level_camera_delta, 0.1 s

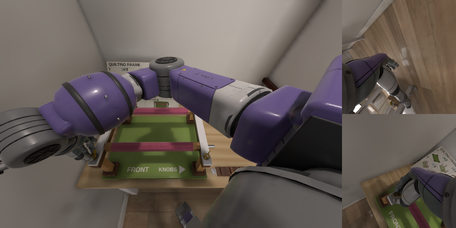R -264 367 138, 9 98 -16, -49 18 85, 12, tips 15 30 124, 24 56 125, 6 59 125, -10 43 56. L -10 842 -447, 92 40 -7, 33 -64 69, 96, tips 15 12 123, 21 -106 124, 4 -106 125, -13 -107 122. Base. Head -40 50. Camera 1325, 0 76 65, 100 0 0

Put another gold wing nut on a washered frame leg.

R501499500500498499497t501502499i500501500m500497499r500500500 L500500500500500500500 B500500500
